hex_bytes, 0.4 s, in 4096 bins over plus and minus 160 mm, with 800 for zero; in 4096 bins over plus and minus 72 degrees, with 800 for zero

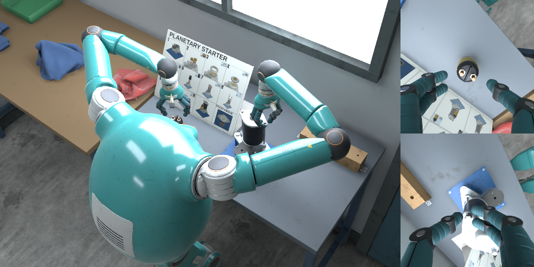R 134 1228 1037, 0 100 0, -93 0 -36, 13, tips 0 -15 145, 12 14 147, -12 15 146. L -202 1344 1205, 0 100 1, -100 0 -3, 62, tips 0 40 146, 12 -39 147, -12 -39 147. Base. Camera 1465, -6 78 63, 100 8 0

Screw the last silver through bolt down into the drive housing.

7D77C98027FD7FF251FDD80086D8008007978018007F4802800800800800800800810800800800800800800800800800800800800
